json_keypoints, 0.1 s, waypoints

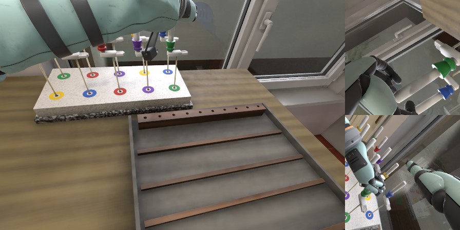R 672 -251 341, 14 14 -98, 68 70 19, 25, tips 47 87 63, 22 121 81, 3 129 86. L 727 -136 259, 93 13 -33, -15 99 -4, 21, tips 14 -16 91, 14 -63 91, 5 -37 62. Base. Head -14 23. Camera 289 -25 374, 67 -23 -71, -23 -97 10
{"right": {"points": [655.6, -267.5, 459.2, 656.7, -266.9, 337.1, 687.5, -235.2, 345.8], "thumb": [47.1, 87.1, 62.6], "index": [22.1, 121.0, 81.2], "middle": [3.2, 128.5, 86.1]}, "left": {"points": [615.0, -151.5, 299.2, 723.8, -115.2, 258.4, 730.1, -156.1, 259.9], "thumb": [13.8, -15.7, 90.6], "index": [13.5, -62.8, 91.4], "middle": [5.4, -36.8, 62.1]}, "base": [0.0, 0.0, 0.000], "head": [-0.251, 0.401]}

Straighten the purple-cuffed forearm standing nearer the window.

{"right": {"points": [654.9, -267.2, 459.2, 656.7, -266.0, 337.2, 687.3, -235.4, 345.9], "thumb": [47.4, 87.2, 62.5], "index": [22.0, 120.7, 81.8], "middle": [3.2, 128.1, 86.7]}, "left": {"points": [607.3, -150.5, 322.2, 716.6, -116.0, 281.1, 722.2, -156.9, 282.6], "thumb": [13.7, -15.8, 90.6], "index": [14.5, -61.6, 92.0], "middle": [5.5, -36.9, 62.2]}, "base": [0.0, -0.2, 0.000], "head": [-0.265, 0.397]}
